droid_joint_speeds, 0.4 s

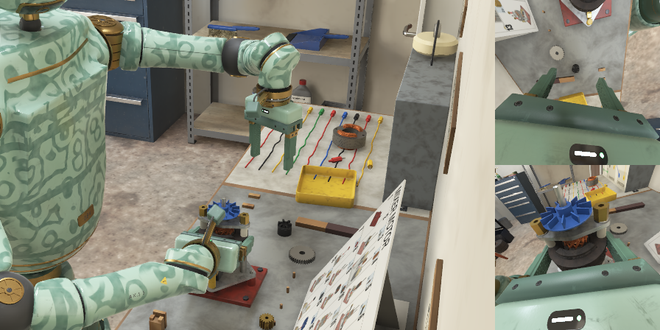R joints 60 38 -76 97 -60 42 -90, 449 9 107, -4 95 -29, 100 4 -1, 94. L joints 87 34 -66 100 136 -139 3, 496 160 218, 1 0 -100, -92 39 -1, 76. Torso joints 302. Base. Camera 818 -995 823, -27 84 -46, 95 32 2

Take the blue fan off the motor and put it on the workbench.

[0.00, 0.00, 0.00, 0.00, 0.00, 0.00, 0.00, 0.33, 0.11, -0.57, -0.16, -0.03, 0.00, 0.06, -1.30, 0.31, 0.002, 0.000, 0.000, 0.000]
